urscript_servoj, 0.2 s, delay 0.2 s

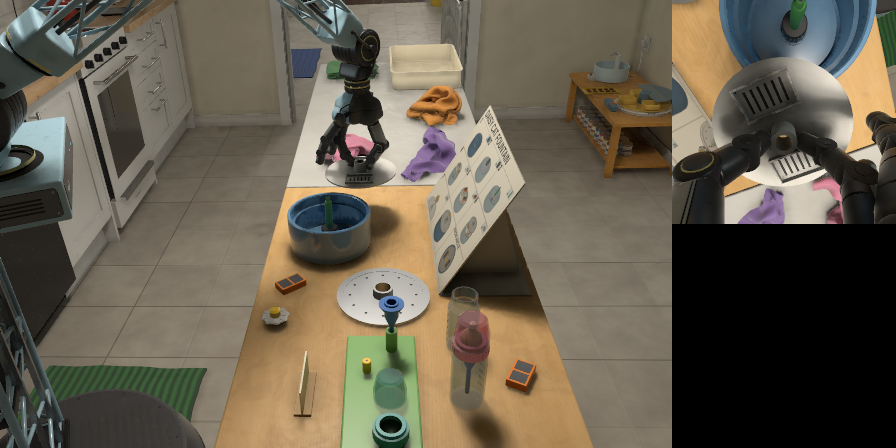R joints 10 52 25 86 -27 48 -104, 815 84 167, 0 -1 -100, -63 77 -1, 24, tips 0 -25 175, 30 97 175, 0 22 177, -30 99 175. Torso joints 587. Base. Camera 317 -1201 804, 27 82 -51, 94 -34 -5
servoj([0.1711, 0.9043, 0.4390, 1.5090, -0.4789, 0.8344, -1.8116])
rq_move(215)
set_thumb([0.000, -0.025, 0.175])
set_index([0.030, 0.097, 0.175])
set_middle([0.000, 0.022, 0.177])
set_ring([-0.030, 0.099, 0.175])
set_torso([0.587])
set_base([0.000, 0.000, 0.0000])

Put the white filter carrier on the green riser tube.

servoj([0.2950, 0.7664, 0.4552, 1.7655, -0.4752, 0.7301, -1.8540])
rq_move(240)
set_thumb([0.000, -0.011, 0.170])
set_index([0.030, 0.094, 0.176])
set_middle([0.000, 0.000, 0.168])
set_ring([-0.030, 0.098, 0.176])
